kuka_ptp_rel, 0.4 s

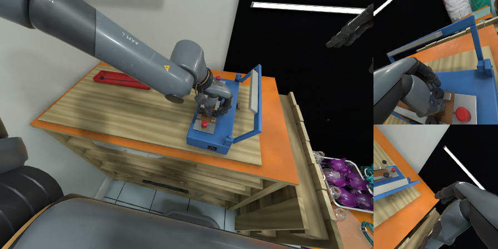R joints 47 92 -9 117 95 -85 28, 522 -304 320, 0 0 -100, 97 26 0, 96, tips 17 -13 122, 29 106 123, 6 107 125, -18 107 121. L joints 129 58 -125 131 82 -17 43, 470 -21 112, 0 1 -100, -51 86 1, 27, tips 17 -25 123, 25 -69 125, 6 -69 125, -13 -40 66. Torso joints 594. Base. Camera 122 13 481, 59 12 -80, 19 -98 0

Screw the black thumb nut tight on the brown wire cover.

R: PTP_REL {A1 -1.05, A2 0.63, A3 0.86, A4 0.05, A5 0.50, A6 0.48, A7 -0.31}
L: PTP_REL {A1 -6.06, A2 -0.66, A3 7.44, A4 3.98, A5 -21.34, A6 -23.65, A7 44.09}
L: GRIP(27.3)
